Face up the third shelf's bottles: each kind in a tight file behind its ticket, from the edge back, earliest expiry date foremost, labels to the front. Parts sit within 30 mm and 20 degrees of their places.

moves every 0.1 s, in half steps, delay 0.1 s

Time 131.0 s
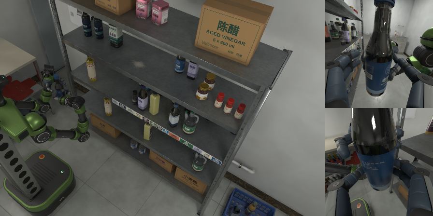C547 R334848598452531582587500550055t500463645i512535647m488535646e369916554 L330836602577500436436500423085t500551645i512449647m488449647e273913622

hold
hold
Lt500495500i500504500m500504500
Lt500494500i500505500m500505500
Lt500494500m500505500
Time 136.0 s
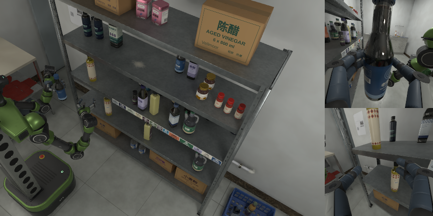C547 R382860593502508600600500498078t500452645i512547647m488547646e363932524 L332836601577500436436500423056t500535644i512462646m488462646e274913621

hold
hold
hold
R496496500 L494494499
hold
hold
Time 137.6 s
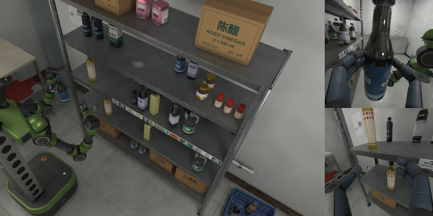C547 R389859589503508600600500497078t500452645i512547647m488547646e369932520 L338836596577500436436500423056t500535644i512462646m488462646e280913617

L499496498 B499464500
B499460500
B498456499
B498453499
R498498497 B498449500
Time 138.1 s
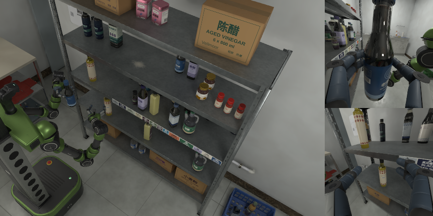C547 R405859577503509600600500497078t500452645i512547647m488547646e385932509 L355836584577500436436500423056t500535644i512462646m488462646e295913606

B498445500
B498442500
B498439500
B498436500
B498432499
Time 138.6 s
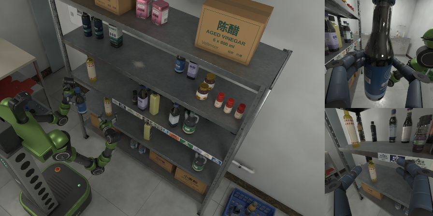C547 R429859560503509600600500497078t500452645i512547647m488547646e408932493 L378836568577500436436500423056t500535644i512462646m488462646e318913590

B498430499
B497428500
B497427500
B497425500
B497423499
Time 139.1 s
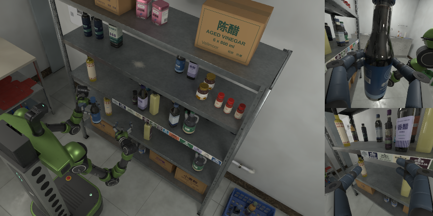C547 R459859539503509600600500497078t500452645i512547647m488547646e437932472 L408836546577500436436500423056t500535644i512462646m488462646e348913569

B497421500
B497420500
B497420500
B497420499
B497420499
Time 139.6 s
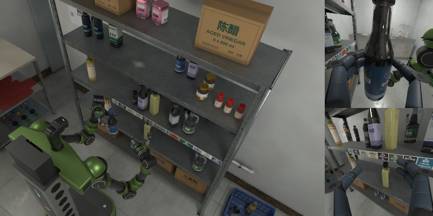C547 R493859515503509600600500497078t500452645i512547647m488547646e470932449 L442836523577500436436500423056t500535644i512462646m488462646e381913546

B498420500
B498420500
B497421500
B497422499
B497423500
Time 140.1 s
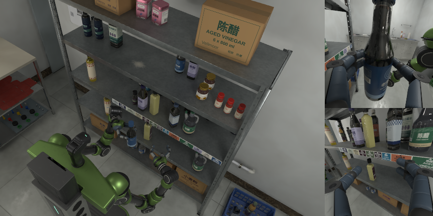C547 R530859489503509600600500497078t500452645i512547647m488547646e510932420 L479836497577500436436500423056t500535644i512462646m488462646e421913517

B497424500
B497426500
B498428499
Lt500462486 B498430499
B498433500
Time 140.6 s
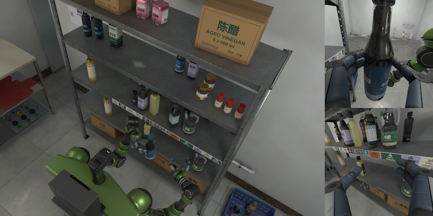C547 R557859470503508600600500497078t500452645i512547647m488547646e535932403 L507836477577500436436500423056t500535644i512462646m488462646e446913500

B497436500
B497439500
B498441499
B498445500
B498448500
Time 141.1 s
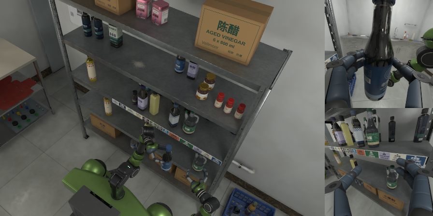C547 R586859449503508600600500497078t500452645i512547647m488547646e567932380 L535836457576500436436500424056t500535644i512462646m488462646e478913478

B498452500
B499456500
B499461500
B499465500
B499468499
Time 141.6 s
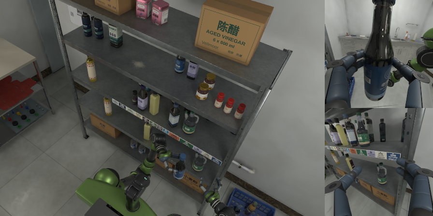C547 R604859437503509600600500497078t500452645i512547647m488547646e584932368 L553836444576500436436500424056t500535644i512462646m488462646e495913465

B499472500
B499477500
B499482500
B500487500
B500492500
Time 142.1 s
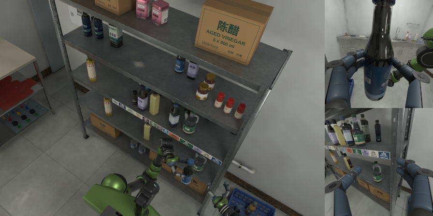C547 R612859430503508600600500497078t500452645i512547647m488547646e593932362 L562836438576500435435500424056t500535644i512462646m488462646e503913459

B500496500
hold
hold
hold
L500498514500494500500
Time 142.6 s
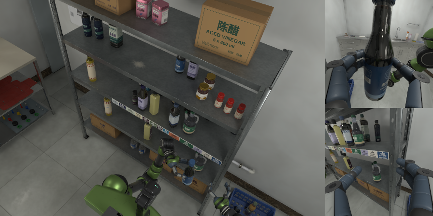C547 R613859430503508600600500497078t500452645i512547647m488547646e594932361 L563836437576500436436500424056t500535644i512462646m488462646e505913458

L502498532500488500500
L508496567500476500500
L513494592500466500500
L518492615500458500500
L519492624500454500500
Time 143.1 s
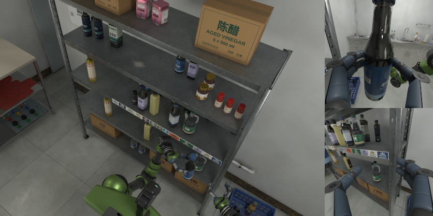C547 R614859430503508600600500497078t500452645i512547647m488547646e594932361 L565836449585500447447500415056t500535644i512462646m488462646e503912461

L520492628502454499500
L521492630502452499500
L521492630502452499500
L524490623500454500500
L532490606500460500500
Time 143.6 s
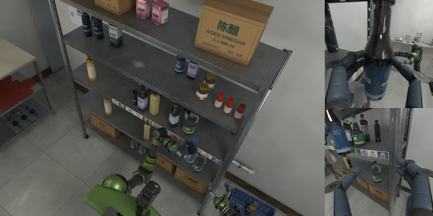C547 R614859430503509600600500497078t500452645i512547647m488547646e594932361 L571835480598500482482500402056t500535644i512462646m488462646e496908469

L542490582500468500500
L559492550499478498500
L572494522
L580494502
L583496495
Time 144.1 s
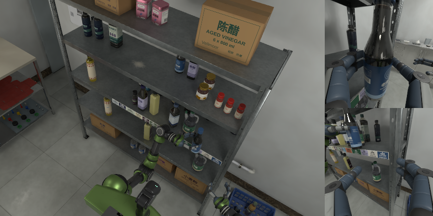C547 R613859430503509600600500496078t500452645i512547647m488547646e594932361 L582834492600500497497500400056t500535644i512462646m488462646e499905470

L582496494
L582496494
L582494494
L582494494
L580494495
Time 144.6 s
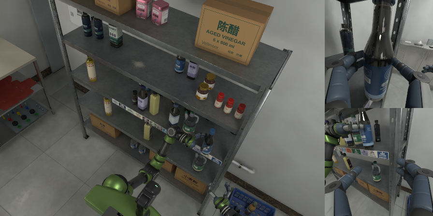C547 R614859430504509600600500496078t500452645i512547647m488547646e594932361 L601834492600500497497500400056t500535644i512462646m488462646e508900468

L579496496
L573496495
L569496495
L560498496
L553500496
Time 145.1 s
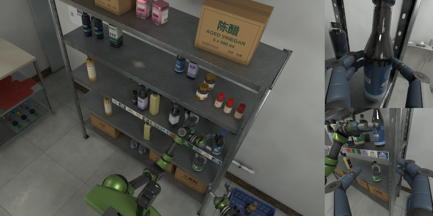C547 R614859430504509600600500496078t500452645i512547647m488547646e594932361 L619835491600500497497500400056t500535644i512462646m488462646e518892465

L541508497
L531516496
L519518500
L509516499
L502510499
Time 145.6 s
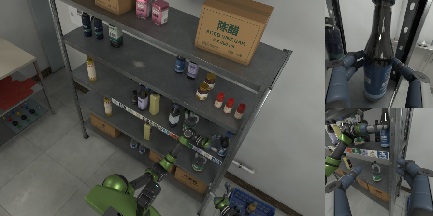C547 R614859430503509600600500497078t500452645i512547647m488547646e594932361 L626838491600500497497500400056t500535644i512462646m488462646e521891464

L499504498
Lt500463487i500535489m500535489
L496500498t500471492i500527493m500527493
Lt500490499i500509499m500509499
Lt500501500i500499500m500499500
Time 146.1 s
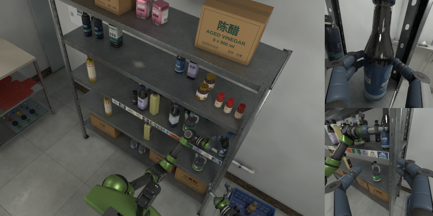C547 R614859430503508600600500497078t500452645i512547647m488547646e594932361 L626839491600500497497500400057t500536644i512462646m488462646e520892463

Lt500502500i500498500m500498500
Lt500502499i500497500m500497500
Lt500503500i500496500m500496500
Lt500511500i500491500m500491500
Lt500512501i500493500m500493500
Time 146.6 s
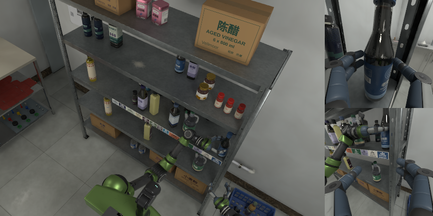C547 R614859430503508600600500497078t500452645i512547647m488547646e594932361 L626839491600500497497500400065t500540644i512458647m488458646e520892463

Lt500508501
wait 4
L497498499
L499500498
hold
hold
L488498501
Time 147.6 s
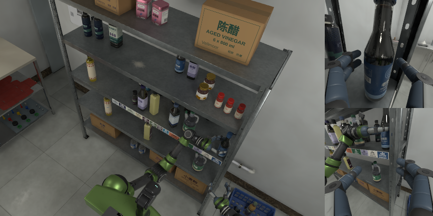C547 R614859430503508600600500497078t500452645i512547647m488547646e594932361 L627840491600500497497500400080t500550645i512452647m488452646e520892463

L474498500
L453496502
L436496501
L422496501
L415498501
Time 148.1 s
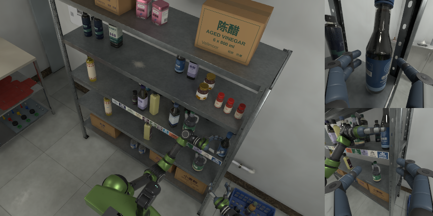C547 R614859430503508600600500497078t500452645i512547647m488547646e594932361 L621839491600500497497500400080t500550645i512452647m488452646e518895464

L413498502
L413498502
L413498502
L412498501
L412498501
